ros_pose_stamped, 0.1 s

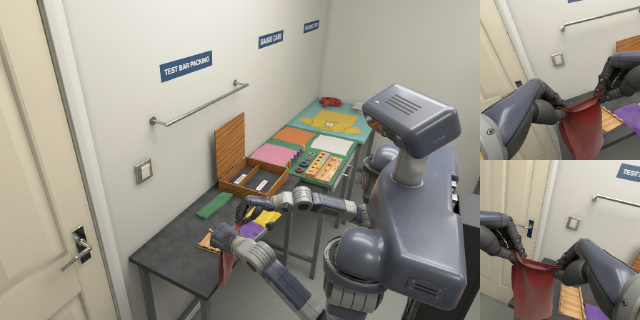R 504 -99 1068, 45 45 -77, 87 -3 49, 0, tips 15 37 125, 21 50 126, 4 48 125, -12 47 122, -28 49 109. L 507 2 1068, 42 -48 -77, -87 3 -49, 0, tips 15 -39 125, 24 -49 125, 4 -48 126, -13 -47 122, -27 -49 110. Base. Camera 65 734 1831, 41 -78 -48, -88 -47 1
right_pose: {position: {x: 0.5039, y: -0.0992, z: 1.0683}, orientation: {x: 0.632, y: 0.697, z: 0.340, w: 0.016}}
right_gripper: {position: 0.0000}
right_thumb: {thumb_x: 0.0148, thumb_y: 0.0373, thumb_z: 0.1252}
right_index: {index_x: 0.0206, index_y: 0.0504, index_z: 0.1256}
right_middle: {middle_x: 0.0041, middle_y: 0.0480, middle_z: 0.1254}
right_ring: {ring_x: -0.0124, ring_y: 0.0470, ring_z: 0.1220}
right_little: {little_x: -0.0280, little_y: 0.0489, little_z: 0.1091}
left_pose: {position: {x: 0.5070, y: 0.0021, z: 1.0681}, orientation: {x: -0.609, y: 0.717, z: -0.338, w: 0.002}}
left_gripper: {position: 0.0000}
left_thumb: {thumb_x: 0.0146, thumb_y: -0.0385, thumb_z: 0.1253}
left_index: {index_x: 0.0242, index_y: -0.0486, index_z: 0.1252}
left_middle: {middle_x: 0.0038, middle_y: -0.0483, middle_z: 0.1259}
left_ring: {ring_x: -0.0128, ring_y: -0.0473, ring_z: 0.1219}
left_little: {little_x: -0.0273, little_y: -0.0489, little_z: 0.1095}
base: {forward: 0.0000, left: 0.0000, turn_left: 0.000}

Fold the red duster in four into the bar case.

right_pose: {position: {x: 0.4983, y: -0.0996, z: 1.0683}, orientation: {x: 0.645, y: 0.693, z: 0.321, w: -0.005}}
right_thumb: {thumb_x: 0.0172, thumb_y: 0.0612, thumb_z: 0.1155}
right_index: {index_x: 0.0195, index_y: 0.0364, index_z: 0.1200}
right_middle: {middle_x: 0.0046, middle_y: 0.0425, middle_z: 0.1223}
right_ring: {ring_x: -0.0124, ring_y: 0.0469, ring_z: 0.1220}
right_little: {little_x: -0.0278, little_y: 0.0496, little_z: 0.1091}
left_pose: {position: {x: 0.5014, y: 0.0017, z: 1.0691}, orientation: {x: -0.620, y: 0.717, z: -0.318, w: -0.019}}
left_thumb: {thumb_x: 0.0170, thumb_y: -0.0627, thumb_z: 0.1157}
left_index: {index_x: 0.0197, index_y: -0.0380, index_z: 0.1207}
left_middle: {middle_x: 0.0046, middle_y: -0.0412, middle_z: 0.1220}
left_ring: {ring_x: -0.0128, ring_y: -0.0476, ring_z: 0.1219}
left_little: {little_x: -0.0274, little_y: -0.0493, little_z: 0.1095}
base: {forward: 0.0000, left: 0.0001, turn_left: 0.000}
